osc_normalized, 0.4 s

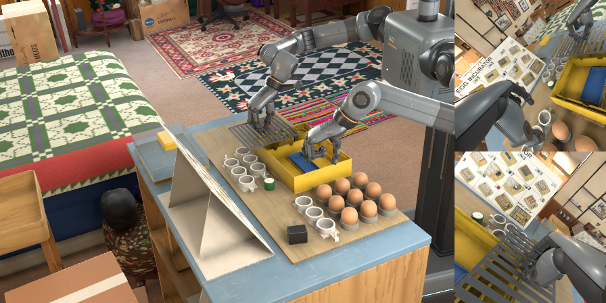R 596 -27 887, 0 0 -100, 98 20 0, 3, tips 17 36 124, 24 55 125, 6 55 125, -14 43 57. L 520 316 944, 0 0 -100, -95 32 0, 33, tips 17 -12 124, 27 -80 125, 6 -43 74, -13 -40 66. Base. Camera 950 1445 1704, -13 -85 -51, -98 20 -9

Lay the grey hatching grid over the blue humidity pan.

[-0.384, 0.562, -0.006, 0.000, 0.000, 0.000, 1.00, 0.000, 0.000, 0.000, 0.000, 0.000, 0.000, 0.000, 0.000, 0.000, 0.000, 0.000, 0.000, 0.000, 0.000, 0.000, 0.000, 0.000, 0.000, 0.29, 0.000, 0.000, 0.000, 0.000, 0.000, 0.000, 0.000, 0.000, 0.000, 0.000, 0.000, 0.000, 0.000, 0.000, 0.000]
